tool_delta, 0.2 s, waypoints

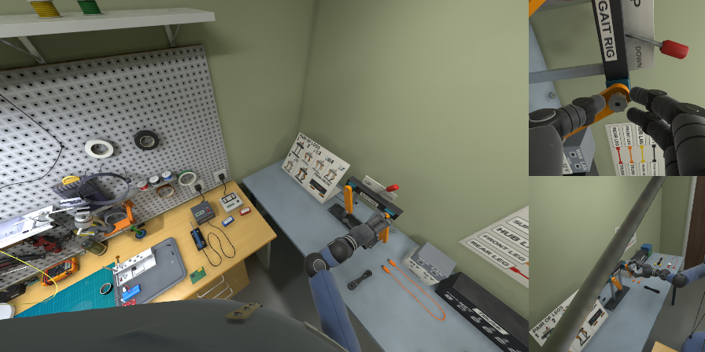R 493 685 380, 85 5 52, 15 -98 -14, 29, tips 0 -27 176, 15 26 178, -15 25 177. Base. Camera 960, 0 73 69, 100 0 0

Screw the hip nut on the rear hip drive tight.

R500501500501499451500t500501500i500500500m500500500 B500500500
